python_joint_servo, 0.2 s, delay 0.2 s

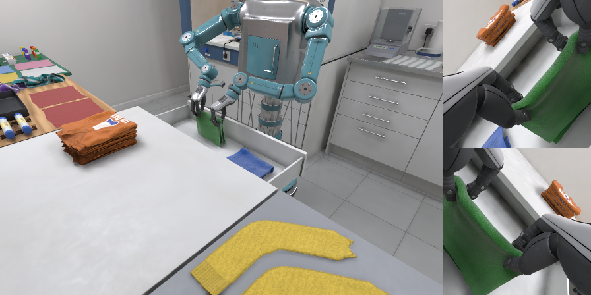R joints 62 40 -97 110 11 -61 83, 457 -121 808, 7 2 -100, 97 21 8, 7, tips 16 30 126, 21 52 126, 5 52 126. L joints 35 18 -64 102 0 -73 56, 457 20 808, 8 -2 -100, -97 21 -8, 8, tips 16 -29 125, 22 -52 126, 4 -53 126. Torso joints 331. Base. Camera 1190 823 1364, -58 -61 -54, -73 69 0
right.servo_j([1.090, 0.700, -1.700, 1.927, 0.194, -1.068, 1.446])
right.gripper.move(0.007)
right.move_thumb(0.016, 0.030, 0.126)
right.move_index(0.021, 0.052, 0.126)
right.move_middle(0.005, 0.052, 0.126)
left.servo_j([0.616, 0.309, -1.119, 1.772, 0.007, -1.278, 0.977])
left.gripper.move(0.008)
left.move_thumb(0.016, -0.029, 0.125)
left.move_index(0.022, -0.052, 0.126)
left.move_middle(0.004, -0.053, 0.126)
torso.move(0.331)
base.move(0.000, 0.000, 0.000)

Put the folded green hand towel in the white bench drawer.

right.servo_j([1.140, 0.634, -1.697, 1.752, 0.349, -0.973, 1.351])
right.gripper.move(0.000)
right.move_thumb(0.016, 0.046, 0.120)
right.move_index(0.020, 0.042, 0.122)
right.move_middle(0.005, 0.045, 0.123)
left.servo_j([0.691, 0.261, -1.094, 1.600, 0.123, -1.220, 0.911])
left.gripper.move(0.000)
left.move_thumb(0.016, -0.045, 0.121)
left.move_index(0.020, -0.041, 0.122)
left.move_middle(0.005, -0.047, 0.123)
